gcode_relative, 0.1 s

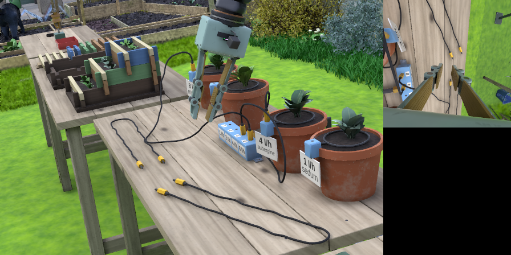R 944 182 185, 36 -4 -93, 92 -13 37, 30. Base. Camera 1407 1618 686, -27 -90 -34, -94 32 -12

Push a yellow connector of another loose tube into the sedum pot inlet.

G91 G1 X7.7 Y4.2 Z-3.8 A-3.0 B1.2 C2.0 S29.6
